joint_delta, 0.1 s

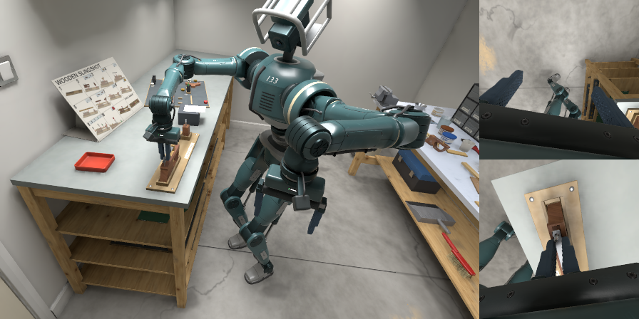R joints 92 7 -100 72 -85 81 4, 507 11 109, 0 1 -100, 86 -50 -1, 11. L joints 9 107 -4 93 -73 95 -133, 353 535 268, -1 0 -100, 71 -71 -1, 110. Torso joints 428. Base. Camera 643 815 690, -40 -71 -58, -90 43 10

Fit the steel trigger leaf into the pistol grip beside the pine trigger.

R495499497499497496500489 B500500500
